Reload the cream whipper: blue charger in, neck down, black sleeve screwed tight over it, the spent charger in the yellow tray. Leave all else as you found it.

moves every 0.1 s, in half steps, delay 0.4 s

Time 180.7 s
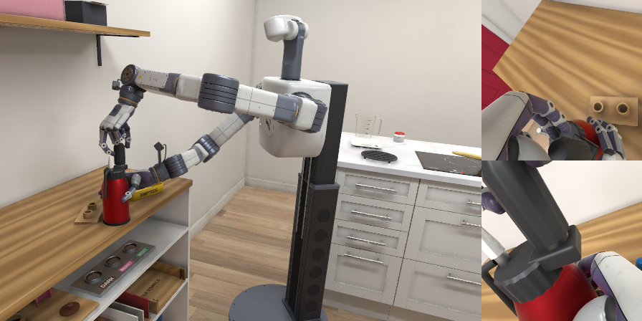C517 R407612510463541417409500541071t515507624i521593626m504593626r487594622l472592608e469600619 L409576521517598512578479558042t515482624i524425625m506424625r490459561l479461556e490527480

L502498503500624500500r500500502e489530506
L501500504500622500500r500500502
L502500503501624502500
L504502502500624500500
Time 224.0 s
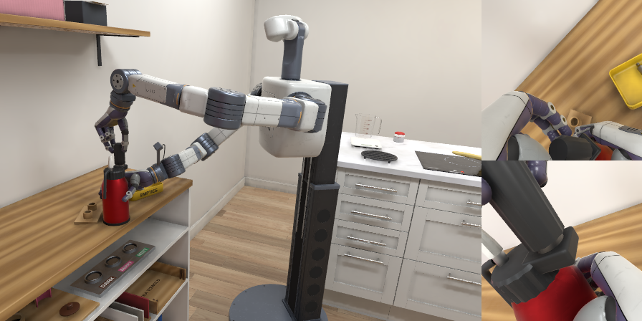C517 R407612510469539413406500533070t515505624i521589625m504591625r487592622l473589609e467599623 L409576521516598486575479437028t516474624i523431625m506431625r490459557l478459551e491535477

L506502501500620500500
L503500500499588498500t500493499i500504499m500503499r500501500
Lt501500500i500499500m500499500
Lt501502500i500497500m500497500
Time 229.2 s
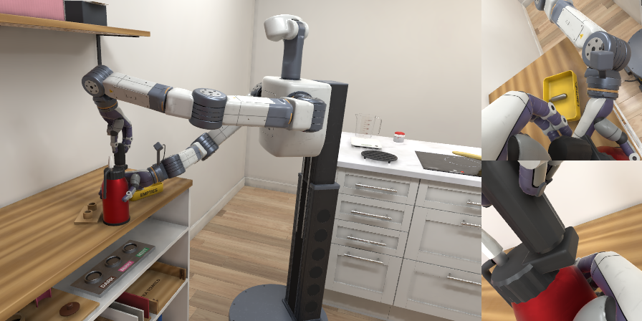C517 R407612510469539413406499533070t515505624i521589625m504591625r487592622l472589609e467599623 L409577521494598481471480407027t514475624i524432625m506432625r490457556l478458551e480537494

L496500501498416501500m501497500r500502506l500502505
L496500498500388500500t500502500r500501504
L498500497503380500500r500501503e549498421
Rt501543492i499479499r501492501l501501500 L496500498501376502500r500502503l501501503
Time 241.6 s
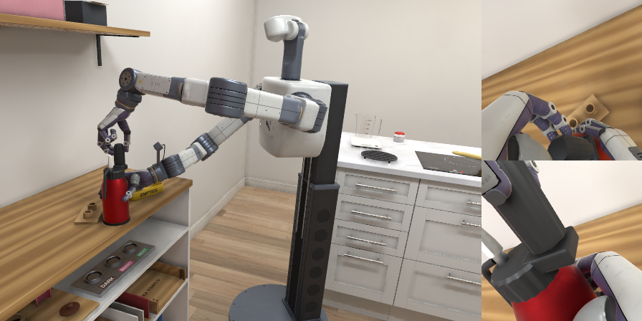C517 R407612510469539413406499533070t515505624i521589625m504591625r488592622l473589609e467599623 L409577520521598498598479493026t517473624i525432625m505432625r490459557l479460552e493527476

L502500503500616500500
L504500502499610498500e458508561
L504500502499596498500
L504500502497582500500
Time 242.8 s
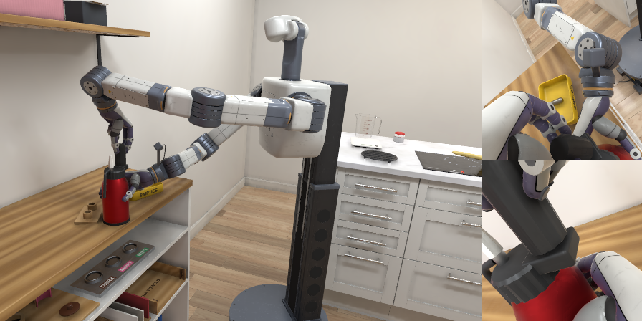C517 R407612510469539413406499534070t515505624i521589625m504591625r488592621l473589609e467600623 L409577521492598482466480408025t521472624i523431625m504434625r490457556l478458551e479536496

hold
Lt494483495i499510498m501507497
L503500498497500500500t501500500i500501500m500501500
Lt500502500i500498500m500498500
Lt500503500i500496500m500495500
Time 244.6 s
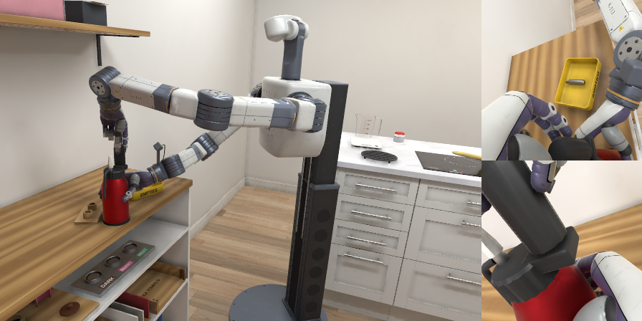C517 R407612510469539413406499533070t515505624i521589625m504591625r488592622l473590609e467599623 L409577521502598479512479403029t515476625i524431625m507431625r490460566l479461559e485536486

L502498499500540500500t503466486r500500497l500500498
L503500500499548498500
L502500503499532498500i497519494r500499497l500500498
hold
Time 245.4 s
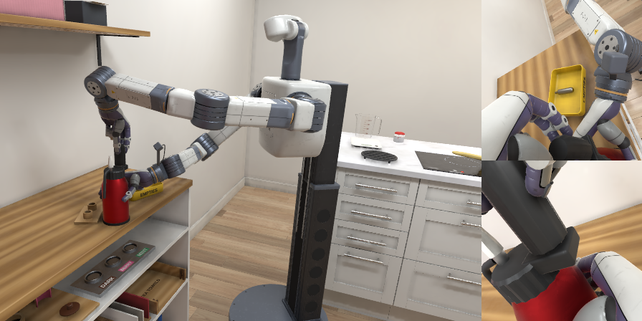C517 R407612510469539413406499533070t515505624i521589625m504591625r488592622l473589609e467599623 L409577521497598480489480403026t520473624i524432626m506432625r490459558l479460553e482537491

L503500498497550500500
L502500499499544498500t495466486r500499499l500499499
hold
Lt491467486r500499499
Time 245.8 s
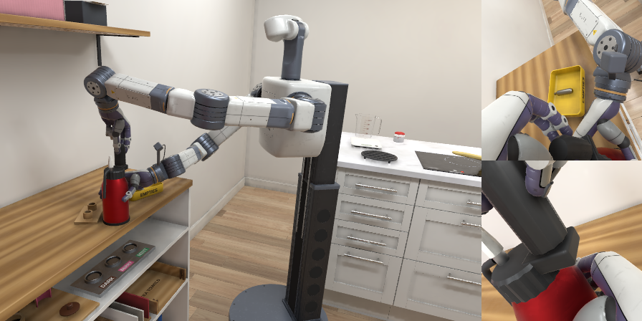C517 R407612510469539413406499533070t515505624i521589625m504591625r488592622l473589609e467599623 L409577521497598480488480403026t520473624i524432626m505432625r490459557l478459552e482537491

hold
hold
Lt494483494i499510497m501507497
Lt501500500i500501500m500501500
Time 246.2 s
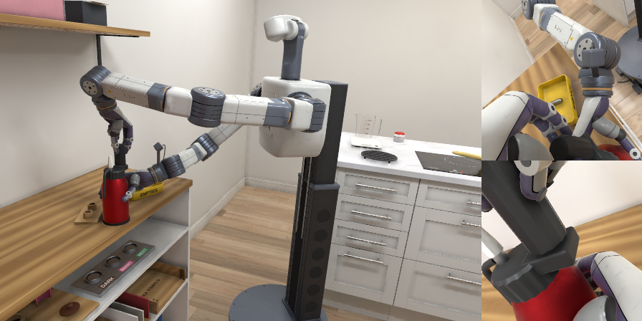C517 R407612510468539413406499534070t515505624i521589625m504591625r488592622l473589609e467599622 L409577521492598481466480408025t522473624i524432626m504434625r490458556l478458551e479536497

Lt500502500i500498500m500498500
Lt500504500i500496500m500495500
L502500499t497510500i500490500m500489500r500501502l500501501
Lt495517500i500485500m501480500r500503503l501503503
Lt495513500i500489500m502487500r500502506l500501504
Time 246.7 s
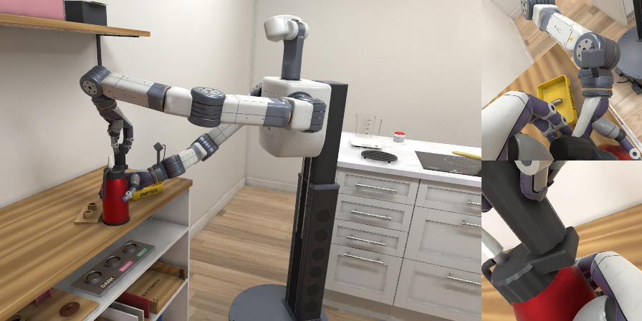C517 R407612510468539413406499534070t515505624i521589625m504591625r488592622l473589609e467599622 L409577521493598481466480408027t523475624i524431626m504433625r490457556l478458551e479536497

Lt496507500m502494500r500501504l500501503
Lt497501500m501501500l501501505
Rt500543492r501492501l499499500 Lr500500502
Lr500500502l501500504
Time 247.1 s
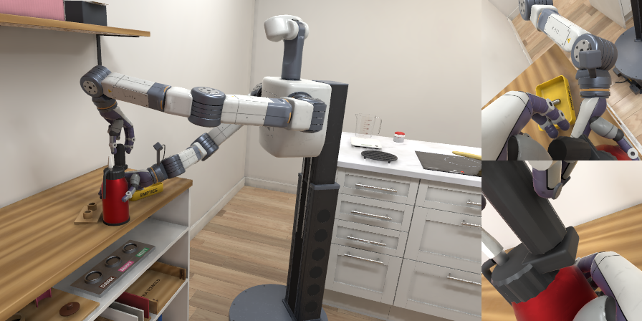C517 R407612510469539413406499533070t515505624i521589625m504591625r488592622l473589609e467599623 L410577521493598480465479409059t518490624i524416626m505415625r490460559l478460553e479536497

Lr500500502l500500502
Rr501493500l500498501 L500496500r500500502
L500488500r500500502
L500476500r500500502
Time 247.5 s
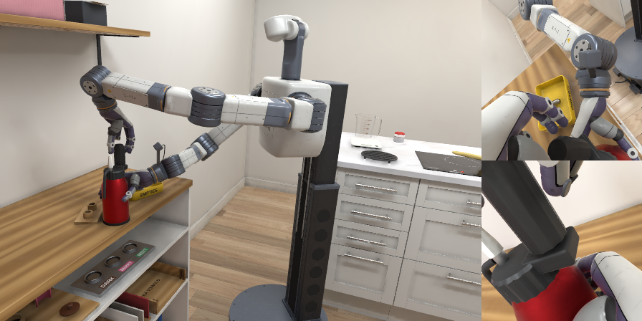C517 R407612510469539413406499533070t515505624i521589625m504591625r488592622l472589609e467599623 L410577521493598480465479409060t515491624i524415626m506416625r490460563l479461558e479536497

Rl501500500 L502462499500500503500
L508448497500500510500t500510500i500490500m500490500e517470472
L520438490498500521500
L534436482497500532500
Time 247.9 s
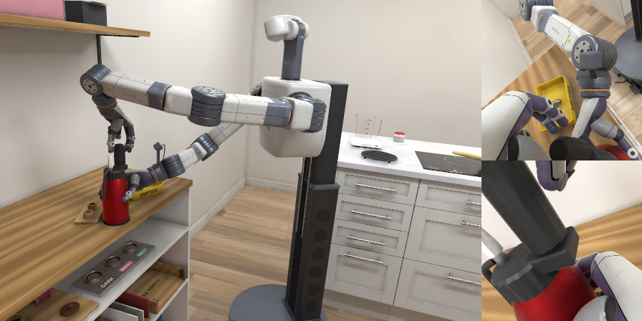C517 R407612510469539413406499533070t515505624i521589625m504591625r488592622l472589609e467599623 L410576521493598480465479409060t515491624i524415626m506416625r490460565l478461560e479536497

R500496500 L545440477498500544500
R500494500 L551446475498500551500
R500488500 L555452474498500554500
R500480500e490488503 L557454476496500555500e603500404
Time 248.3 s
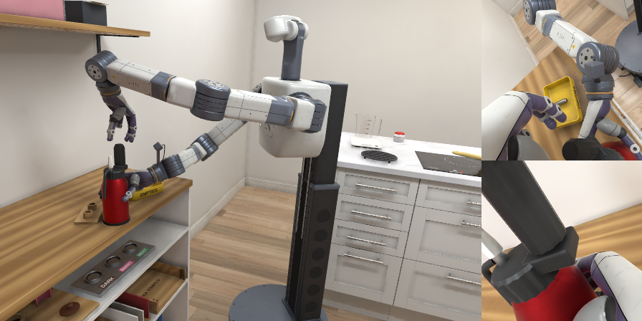C517 R407612510469539413406500533070t515505624i521589625m504591625r488592622l473589609e467599623 L412564519481596479468474409078t515500625i524406626m506406625r490460566l478461560e485530487

R500472500 L547462480497502547500
R503470500 L535474487498502531500
R503476500t504543491r500492500l499499500 L518488494499502516500
R500482503
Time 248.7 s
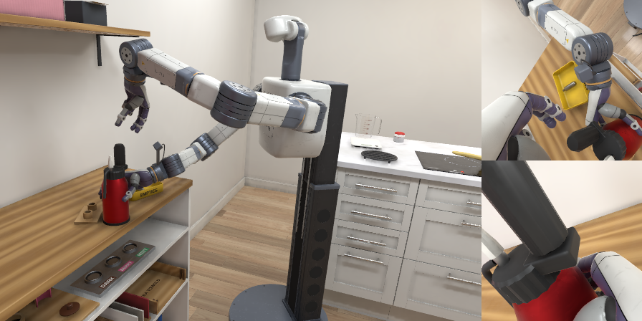C517 R407611510470539413406500533070t513505624i521589625m504591625r488593622l473590609e466599623 L421554513448582477480462410080t515501624i524406626m506406625r490460566l478461560e503530465

R498488501
hold
Rt504541493
Rt504539494i500481500m500488499r501493500
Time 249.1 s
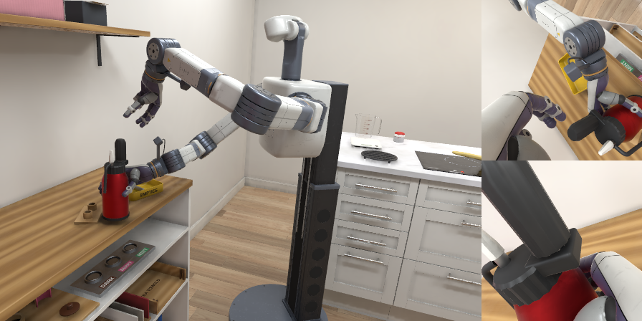C517 R407607510470539413406500533070t513505624i521589625m504591625r488593622l473589609e465597623 L425550511436574477485459410080t515501624i524406626m506406625r490460566l478461560e511530460

R503496500502500499500t504537495i500483500l500501500
Rt503535495m500489499
hold
Rt503542492i500479499m501487498 L501498502
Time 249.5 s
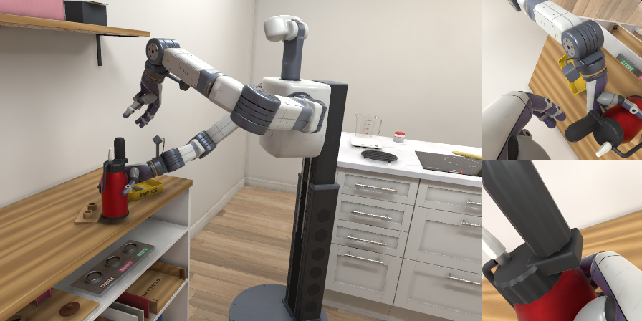C517 R407607510470538413406500533070t514505624i520589625m504591625r488592622l472588609e465597623 L425550511437574477485459410080t515501624i524406626m506406625r490460566l478461560e511530460

Rt504543492l500499500
Rr500493500
R504496502t504542492 L503498500
hold
hold
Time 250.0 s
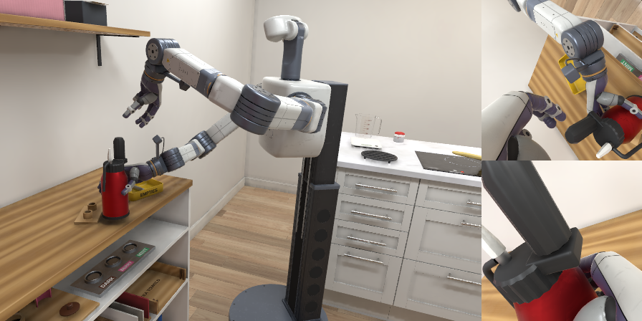C517 R407607510470539413406500533070t514505624i520589625m504591625r488592622l472590609e465597623 L425550512437574477485459410080t515501624i524406626m506406625r490460566l478461560e511530460

Rt502541493r501493500l500502500
hold
hold
R501496502t503540493i500481499m500488499l500498500
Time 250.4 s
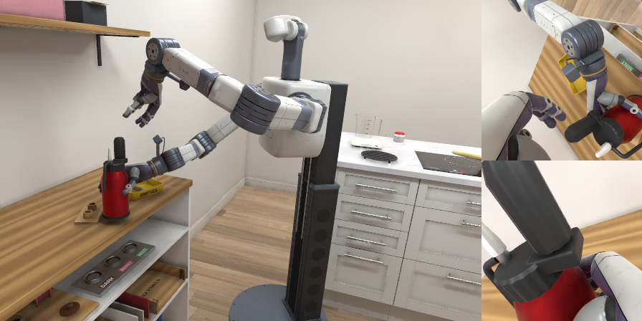C517 R407607510470539413406500533070t515505624i520589625m504591625r487592622l472588610e465597623 L425550512437574477485459410080t515501624i524406626m506406625r490460566l478461560e511530460

R499496506 B500500502
R497496510 B500500504
R495496514500502500500 B500500506
R493496518500504500500 B500500507
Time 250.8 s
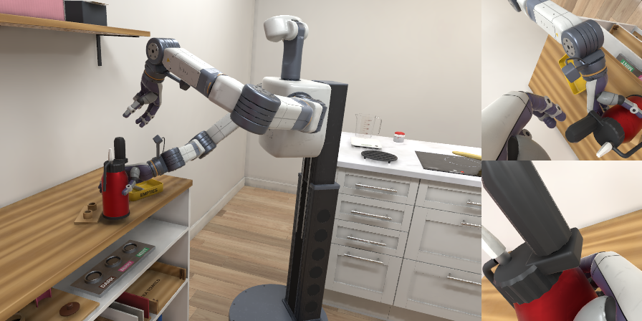C517 R407607510470539413406500533070t514505624i520589625m504591625r487592622l472590609e465597623 L425550512437574477485459410080t515501624i524406626m506406625r490460566l478461560e511530460

R491496522 B500500509
R487496527500504500500t504539494i501481500 B500500511
R487496530500506500500e495500521 B500500514
R485496534500508500500e494500522 B500500515
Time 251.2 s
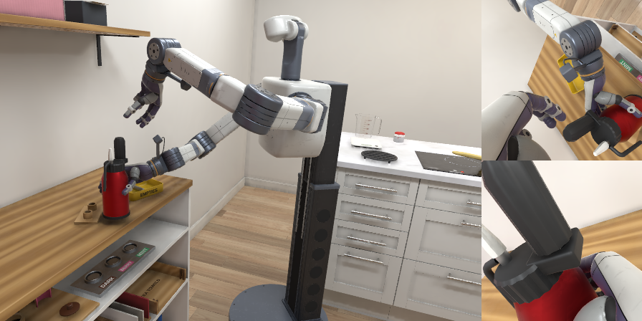C517 R407607510470539413405500532070t514505624i520589625m503591625r487592622l472589609e464597623 L426550510437574476486459410080t515501624i524406626m506406625r490460566l478461560e513530459

R485498536501508502500t503540493i501480500m501487499e493500525 B500500517
R481498541501508502500t503542492i500479499e496502528 B500500518
R482496543500508500500e497502530 B500500520
R479496548502508499500e497502532 B500500521
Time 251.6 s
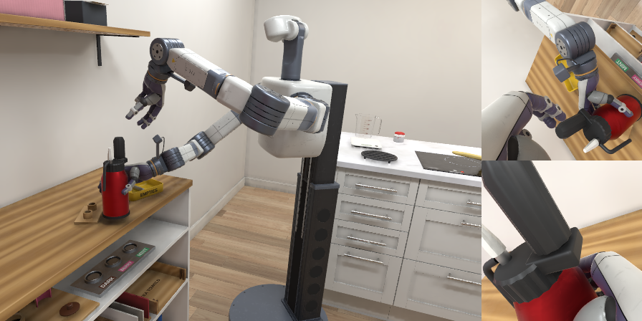C517 R407606510470539413405501532070t515505624i520589625m503591625r487592622l472589609e463598624 L428550506438574474489459410080t515501624i524406626m506406625r490460566l478461560e517530458

R479496548502508499500e496500535 B500500522
R477496552500510500500t503540493i501481499l499499501e496500535 B500500523
R477496552500510500500t503538494m501488499e496500538 B500500524
R476496555500510500500t503537495i501482500l500498501e496502538 B500500525
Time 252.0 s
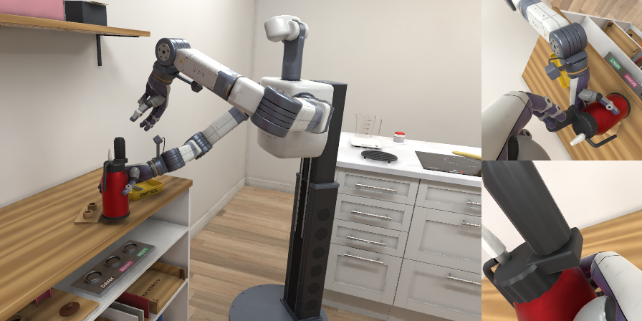C517 R407607510470539413405500532070t515505624i520589625m504591625r488592622l472589609e460598624 L434550498439574470494459409080t515501624i524406626m506406625r490460566l478461560e525530455

R474498556501510502500t503538494i500482500m500488499l500499500e496502538 B500500525
R473496557500510500500t503539494l500501500e495502541 L501498502 B500500526
R473496557500510500500t503542492i500480499m500487498e495500541 B500500526
R473494557500512500500e495498541 B500500526
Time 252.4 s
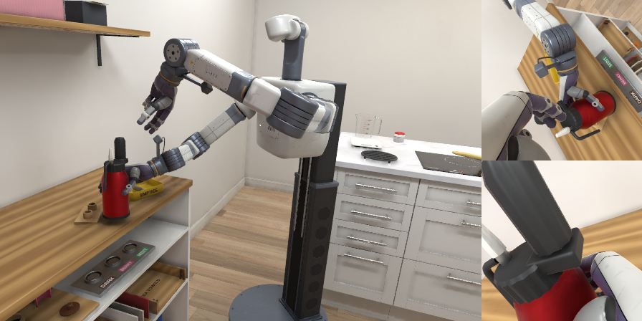C517 R407607509470539413405500532070t515505624i521589625m504591625r488592622l471589609e458599624 L439550490441574467500459409080t515501624i524406626m506406625r490460566l478461560e532530454

R476498558500512500500e497498540 B500500526
R474496556500510500500e497498540 B500500525
R474498556500510500500e497498540 B500500525
R475496553501510502500t504540493r500493500l501500500e496498538 B500500524
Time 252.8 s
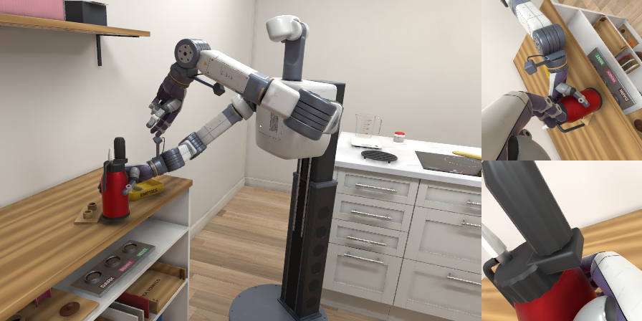C517 R408606509471539413405500532070t514505624i520589625m504591625r488592622l472589609e453599624 L448550481444574462507459409080t515501624i524406626m506406625r490460566l478461560e544530452

R477498552503510500500e497498537 B500500524
R477496549502510499500e496498535 B500500522
R479496548500508500500e496496535 B500500522
R479496545500508500500e495496534 B500500520
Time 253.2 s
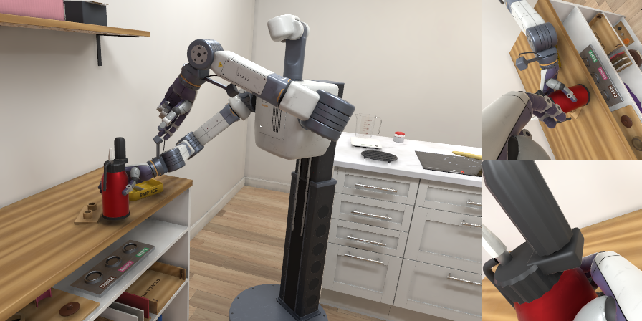C517 R408606509471538412405500532070t514505624i520589625m504591625r488592622l472589609e451599624 L455550474447574459513459410080t515501624i524406626m506406625r490460566l478461560e552530451

R481496541500508500500t503539494i500481500m501488499l499500500e497496530 B500500519
R481496539500508500500e497496527 B500500518
R485496536500506500500e497496527 B500500516
R487496532500506500500t503542492i500479499m500487498e498494524 B500500514
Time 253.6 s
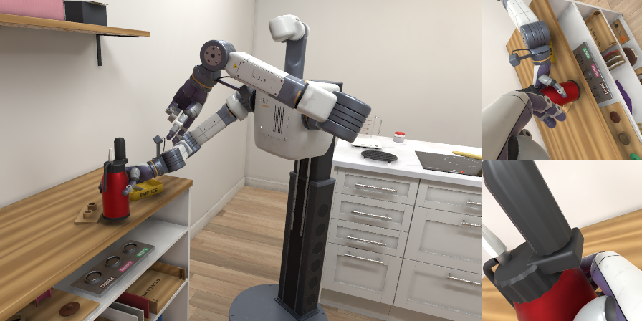C517 R408607509471539413405500532070t515505624i520589625m504591625r487592622l472589609e448599624 L463550467450574455519459411080t515501624i524406626m506406625r490460566l478461560e563530451

R487498530500506500500t504543492 B500500512
R489496523i501478499 B500500511
R491498522503504500500i501479499l500501500 B500500509
R495496514t503542492 B500500507
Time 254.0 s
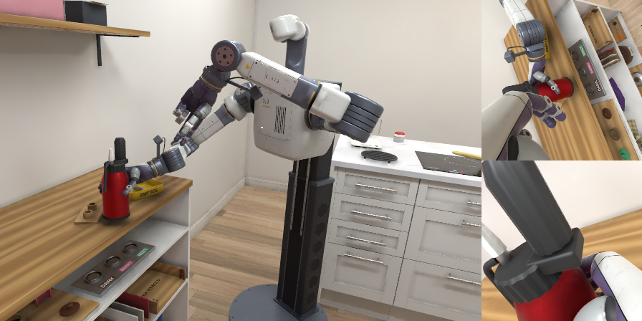C517 R408606509471539413405500532070t515505624i520589625m504591625r487592622l472589609e446598624 L469550463452574453523459412080t515501624i524406626m506406625r490460566l478461560e569530451

R496496511 B500500505
R498496507t503541493i500480500l501499500
hold
hold
